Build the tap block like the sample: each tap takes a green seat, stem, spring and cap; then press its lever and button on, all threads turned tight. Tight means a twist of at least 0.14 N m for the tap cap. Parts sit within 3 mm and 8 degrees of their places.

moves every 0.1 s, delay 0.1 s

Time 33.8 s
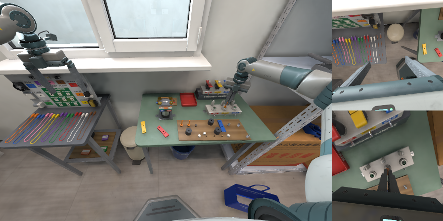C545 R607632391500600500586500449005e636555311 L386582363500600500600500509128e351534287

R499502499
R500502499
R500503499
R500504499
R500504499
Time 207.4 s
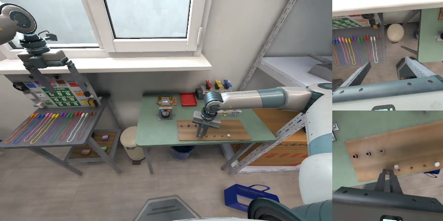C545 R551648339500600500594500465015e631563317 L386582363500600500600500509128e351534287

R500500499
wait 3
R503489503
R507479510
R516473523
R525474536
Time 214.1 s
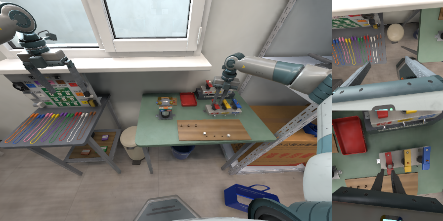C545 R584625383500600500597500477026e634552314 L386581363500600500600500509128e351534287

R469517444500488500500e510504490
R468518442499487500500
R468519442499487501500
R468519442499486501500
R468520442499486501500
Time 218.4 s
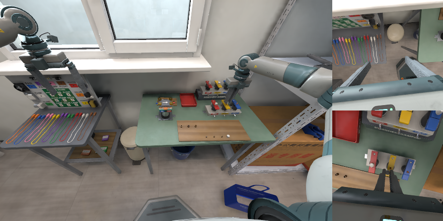C545 R606627390499600499600501509015e637554311 L386583363500600500600500509128e351535287

hold
R501501500
hold
hold
R500501499
R500503500
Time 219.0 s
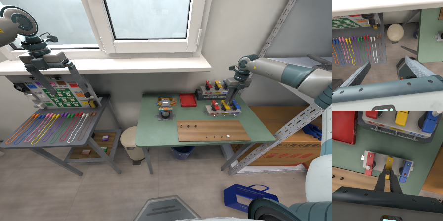C545 R607628391500600500600500509015e636555311 L386583363500600500600500509128e351535287

R500505500
R499505499
hold
hold
R500499499
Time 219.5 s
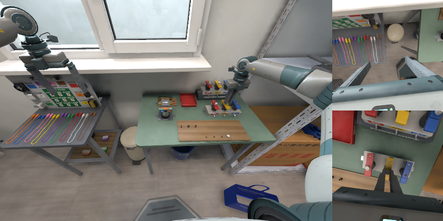C545 R607630391500600500600500509015e636555311 L386583363500600500600500509128e351535287

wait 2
R500505499
R500510499
R500515499
R500519499
R500520498
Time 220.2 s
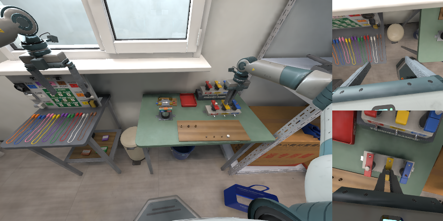C545 R607631392500600501600500509015e636556312 L386583363500600500600500509128e351535288

hold
R501520498
hold
hold
hold
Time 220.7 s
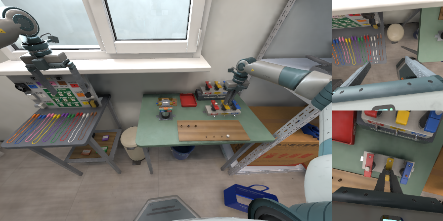C544 R608631393500600501600499509015e636557313 L386583363500600500600500509128e352535289

R501510498
R501502498
R501498498
R501496498
hold
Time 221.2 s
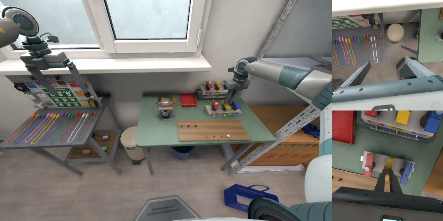C545 R607631392500600500600500509015e636556311 L386583363500600500600500509128e351535287

R500495498
hold
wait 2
R500498499
R500500498500500500510
hold
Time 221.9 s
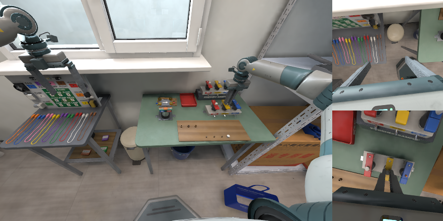C545 R607631391500600500600500509015e636556311 L386583362500600500600500509128e351535287

hold
hold
R499499499
R499490497500502500500
R498482492500504500500
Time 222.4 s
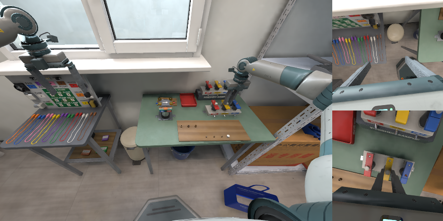C545 R607631391500600500600500509025e636556311 L386583363500600500600500509128e351535287

R496482480500507500500
R493491466500509500500
R491502453500510500500
R488511444500510500500
R487516439500510500500e523504469
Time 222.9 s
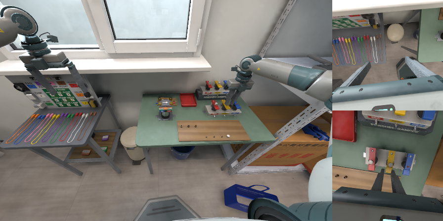C545 R605627383500600500600500500025e641555305 L386583363500600500600500509128e351535287

R487519437499510501500e523504467
R486519436499511501500
R486520436499511501500
R486520437499511501500
R487519439499510501500
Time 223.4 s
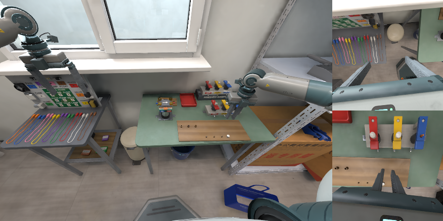C545 R599635356500600501599500484025e652557288 L386583363500600500600500509128e351535287

R489516449499509500500
R492511461499506500500
R495507476500504500500
R497503488
hold
